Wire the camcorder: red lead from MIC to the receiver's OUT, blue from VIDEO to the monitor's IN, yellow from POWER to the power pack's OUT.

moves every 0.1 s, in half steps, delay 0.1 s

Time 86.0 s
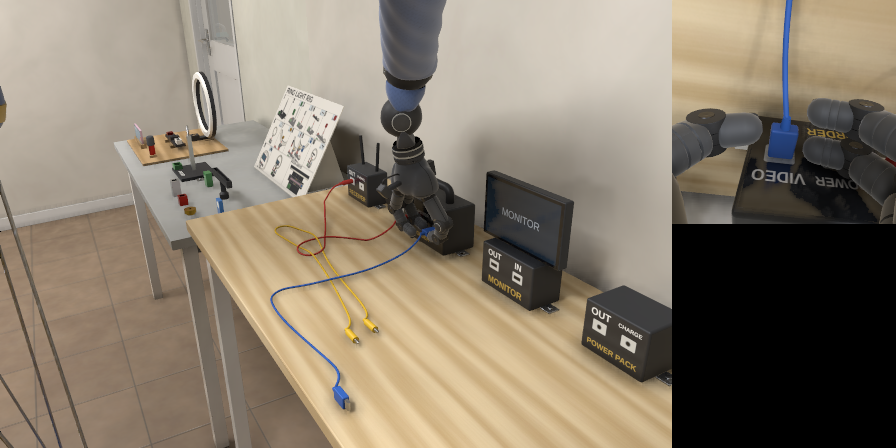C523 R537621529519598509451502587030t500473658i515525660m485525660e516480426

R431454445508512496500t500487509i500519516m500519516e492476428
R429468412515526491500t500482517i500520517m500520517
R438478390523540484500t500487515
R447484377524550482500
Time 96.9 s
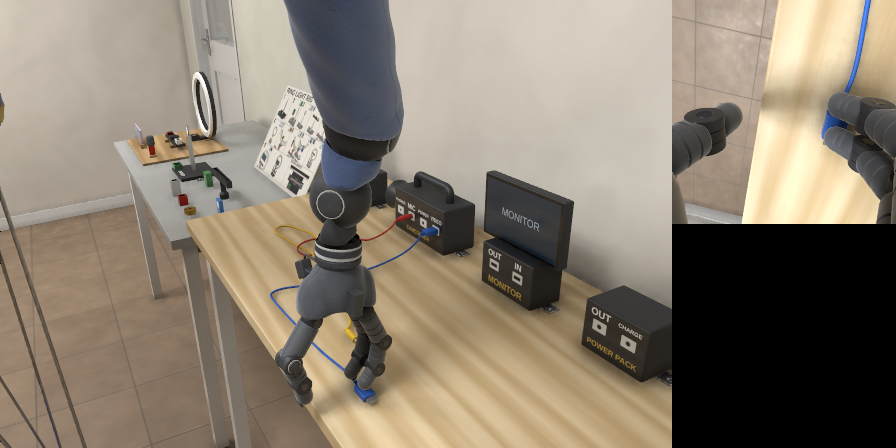C523 R489626418490599493583512555054t500462675i515538676m485540677e487457353

R502508501t500527491i500479492m500479496
R502506501t500517492i500487494m500486496
R502506501t500508494i500493495m500492496
R501506503t500474499i500516493m500518495
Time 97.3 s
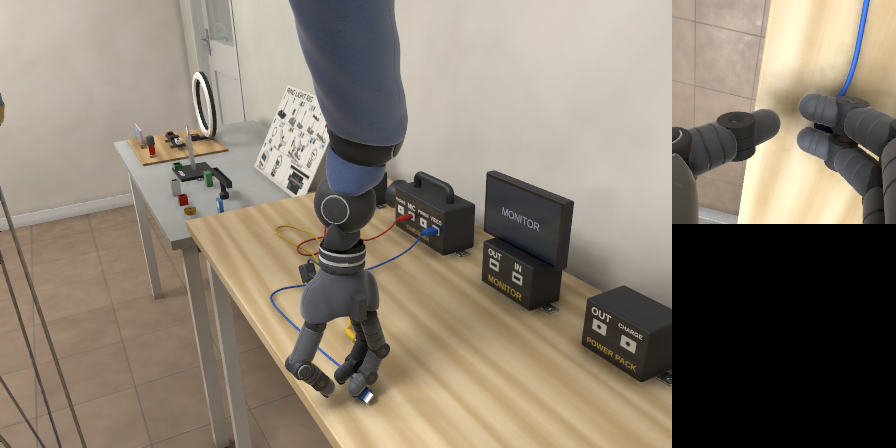C523 R490628419490599493583512555009t500487666i515519668m485520672e488458355

R501506503501500498500t500473499m500520496
R502504504502500497500t500481495i500511494m500512490
R504504505504500493500t500501495i500499496m500507501
R503504502504500493500t500509501i500490495m500497503
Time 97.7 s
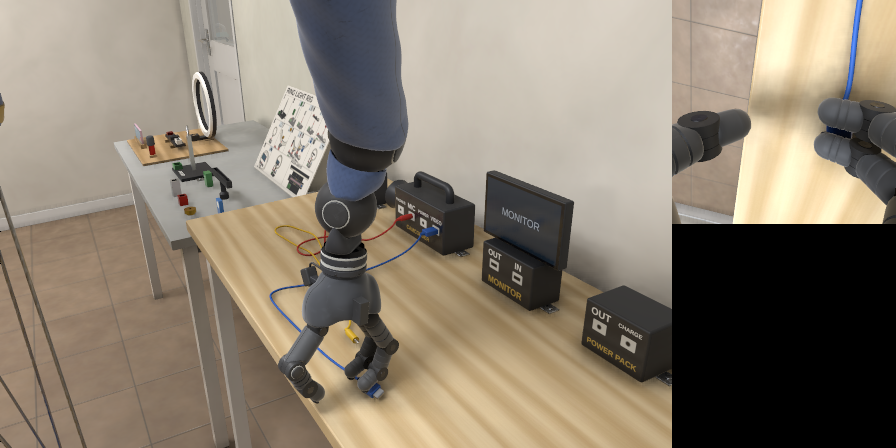C523 R491630419493600495583509555046t500465661i515532660m485535664e488459356

R502500501503500495500t500515501i500484494m500488500
Rt500520496i500482492m500481494
R497498501t500492500i500507503m500499492
Rt500490496i500511505m500505495
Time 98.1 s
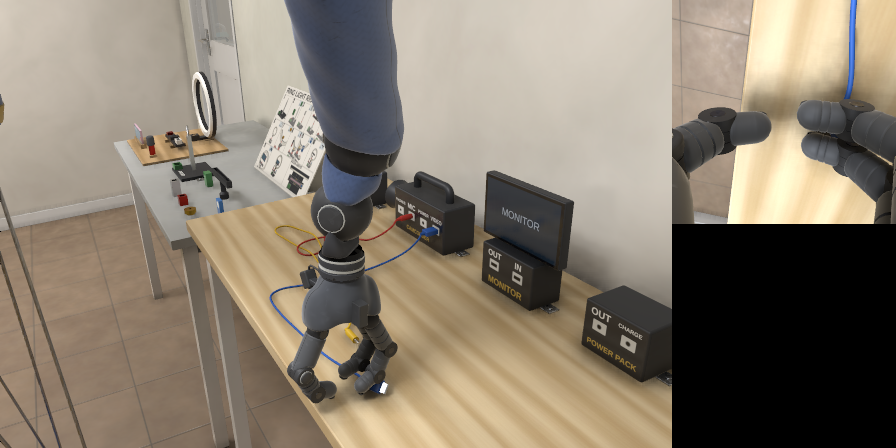C523 R491630420495600496583507555016t500480661i515517655m485521662e488458355

hold
hold
Rt500499499
Ri500501500
hold
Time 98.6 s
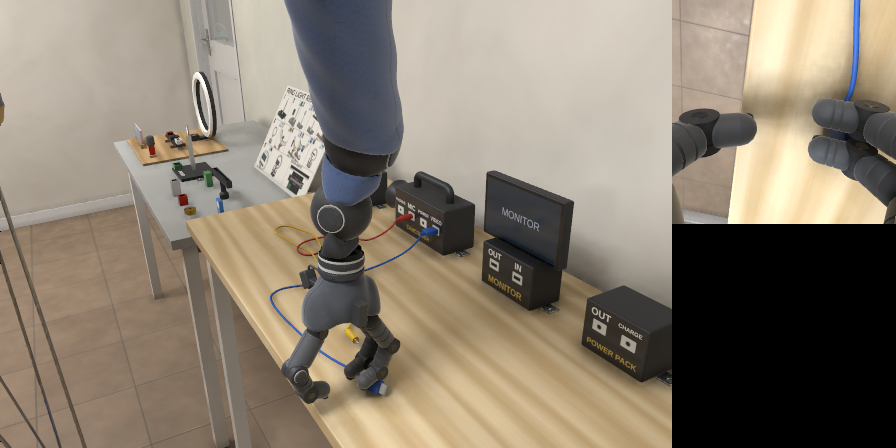C523 R491630420495600496583507555038t500469658i515529660m485529660e488458355

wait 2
R509500508501500498500
R519500515503498495500t500501500
R524502518508498488500
R525506517512500482500
